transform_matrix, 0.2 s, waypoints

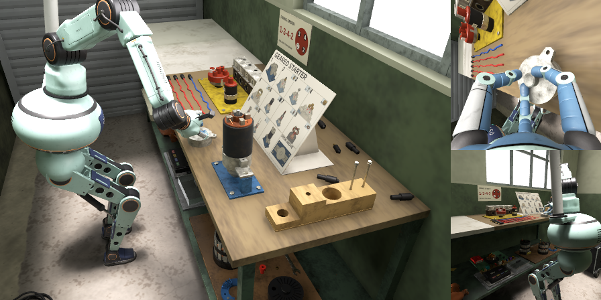R 373 -347 832, 52 60 -61, -40 -46 -79, 22, tips 0 -16 144, 19 8 146, -18 8 145. Base. Camera 81 -1484 1509, 27 79 -55, 95 -32 0
matrix: 0.757 -0.399 0.518 0.373 -0.654 -0.462 0.600 -0.347 0.000 -0.792 -0.610 0.832; gripper: 0.022; thumb: 0.000 -0.016 0.144; index: 0.019 0.008 0.146; middle: -0.018 0.008 0.145
base: 0.000 0.000 0.000

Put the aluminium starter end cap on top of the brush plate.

matrix: 0.757 -0.399 0.518 0.373 -0.654 -0.462 0.600 -0.347 0.000 -0.792 -0.610 0.865; gripper: 0.007; thumb: 0.000 -0.017 0.144; index: 0.011 0.006 0.143; middle: -0.011 0.007 0.143
base: 0.001 -0.001 0.000
